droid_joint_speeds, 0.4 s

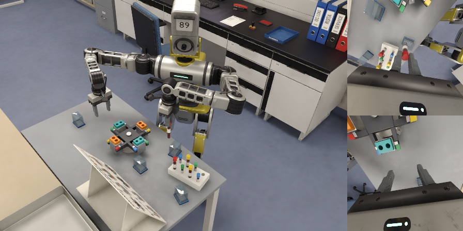R joints 89 92 -79 128 -84 98 -22, 300 -370 173, 0 0 -100, 85 -53 0, 62. L joints 100 16 -82 107 -78 97 -9, 346 0 222, 0 0 -100, -98 20 0, 18. Torso joints 384. Base. Camera 1426 289 1202, -74 -18 -64, -25 97 2

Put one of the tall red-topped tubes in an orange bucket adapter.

[0.00, 0.00, 0.00, 0.00, 0.00, 0.00, 0.00, 0.44, 0.03, -0.36, -0.02, -0.11, 0.02, -0.07, 0.44, 0.89, 0.000, 0.000, 0.000, 0.000]
